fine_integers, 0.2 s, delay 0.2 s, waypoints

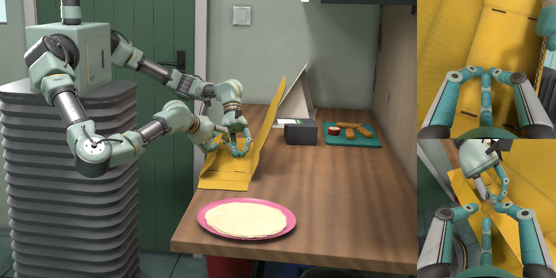R 517 -18 77, 37 78 -50, 68 -59 -43, 29, tips 0 -25 146, 22 12 146, -14 8 144. L 578 44 13, 23 -57 -79, -67 -68 30, 1, tips 0 12 146, 12 -7 145, 1 -1 139. Base. Camera 807 -1656 558, -18 94 -28, 98 20 2
51670,-1767,7651,-21223,-6671,-8683,2868,0,-2541,14644,2171,1244,14630,-1435,831,14355,57848,4415,1337,24325,-8715,5856,146,0,1155,14613,1195,-655,14537,73,-71,13875,0,0,0

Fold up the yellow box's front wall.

51955,-1826,7346,-21229,-6669,-8726,3338,0,-2528,14628,2187,1235,14631,-1735,1631,14655,57565,4284,468,24263,-8573,5776,500,0,957,14499,970,-535,14434,-1053,-384,14455,41,7,-5
